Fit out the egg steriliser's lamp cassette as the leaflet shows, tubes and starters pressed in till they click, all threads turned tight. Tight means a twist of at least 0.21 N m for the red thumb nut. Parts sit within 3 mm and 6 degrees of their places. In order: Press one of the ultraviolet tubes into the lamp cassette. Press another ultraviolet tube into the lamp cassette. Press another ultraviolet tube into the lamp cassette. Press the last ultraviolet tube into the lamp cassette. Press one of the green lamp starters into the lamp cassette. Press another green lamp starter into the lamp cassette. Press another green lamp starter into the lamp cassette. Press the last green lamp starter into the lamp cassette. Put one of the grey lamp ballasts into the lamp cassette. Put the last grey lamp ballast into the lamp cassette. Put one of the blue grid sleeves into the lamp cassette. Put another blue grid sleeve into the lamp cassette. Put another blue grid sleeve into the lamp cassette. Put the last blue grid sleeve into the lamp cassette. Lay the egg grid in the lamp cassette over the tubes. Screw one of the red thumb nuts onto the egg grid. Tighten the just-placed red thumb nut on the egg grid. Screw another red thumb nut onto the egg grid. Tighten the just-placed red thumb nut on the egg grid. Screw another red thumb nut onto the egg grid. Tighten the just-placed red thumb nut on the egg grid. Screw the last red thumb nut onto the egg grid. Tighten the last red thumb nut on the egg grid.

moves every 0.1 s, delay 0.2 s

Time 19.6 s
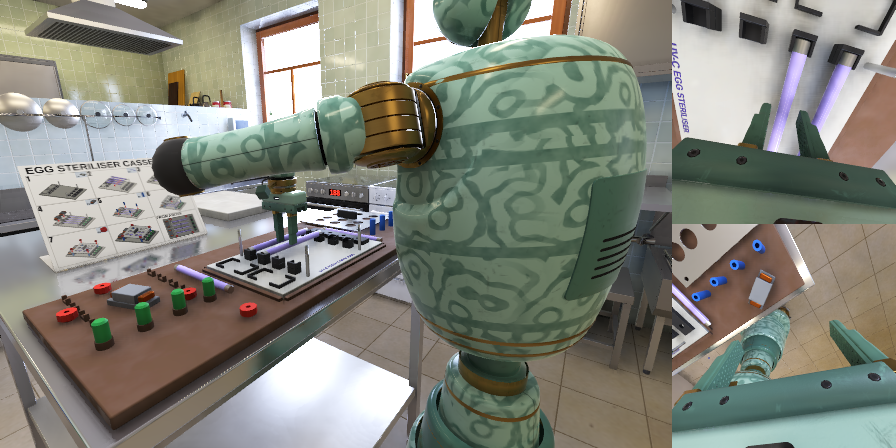C515 R577523511500600500584500555110e649462502 L467562450500600501418499557033e441510383

L467471495499470500500
L457480494499466500500
L452490494500463500500
L449497494500462500500
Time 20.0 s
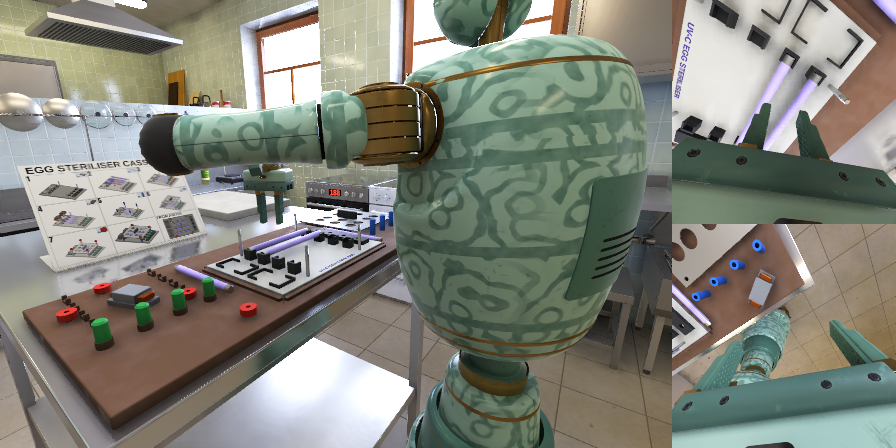C515 R577523511500600500584500555110e649462502 L457550448500600501403500526033e440501379

L449504493500462500500
L449508493500462501500
L450513493500464501500
L452517494500467501500
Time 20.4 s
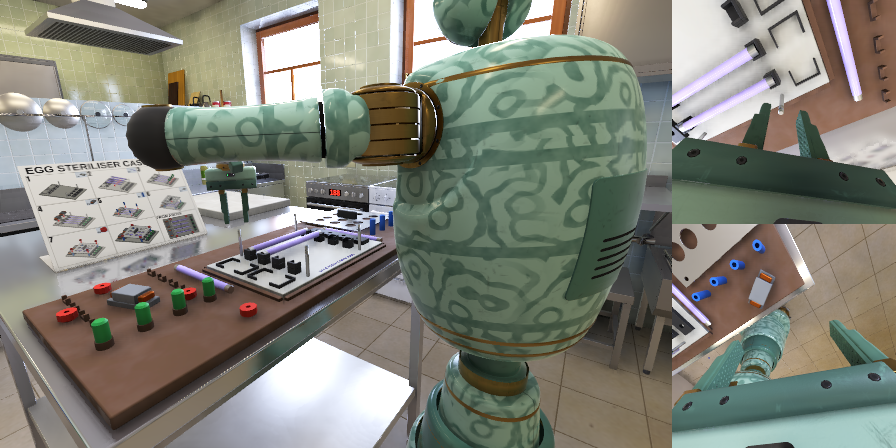C515 R577523511500600500584500555110e649462502 L436549444500600501404501471033e439499373

L462518495500475501500
L474515496500483501500
L487509498500492501500
hold
